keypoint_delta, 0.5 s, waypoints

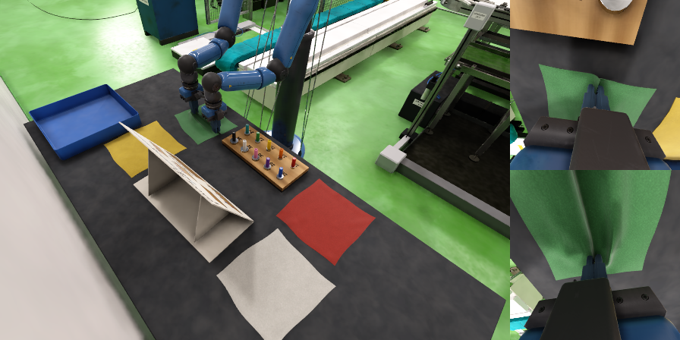R -257 772 1049, 0 100 0, -76 0 -65, 3. L -145 772 918, 0 100 0, -77 0 -64, 5. Base. Camera 786, 2 75 66, 100 -3 0

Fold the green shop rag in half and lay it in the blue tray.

R504479503487500492494499498 L502477500496498499489500492 B500500500
